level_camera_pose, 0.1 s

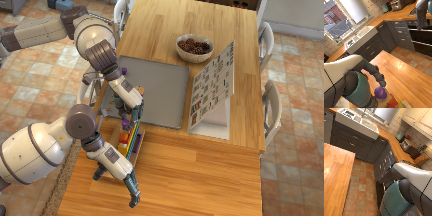R -12 1058 832, 0 100 0, 85 0 -52, 119, tips 21 -14 152, 30 130 154, 6 130 155. L 2 1043 1112, 0 100 0, -93 0 38, 3, tips 2 -42 153, 43 -76 154, 9 -56 87. Base. Camera 1345, 8 65 75, 99 -12 0
R497764458500600500585500448119t500500500i500500500m500500500 L501761528500600500407500538003t500500500i500500500m500500500 B500500500

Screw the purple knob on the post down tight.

L500761528500600500408500538016t513510500i487492500
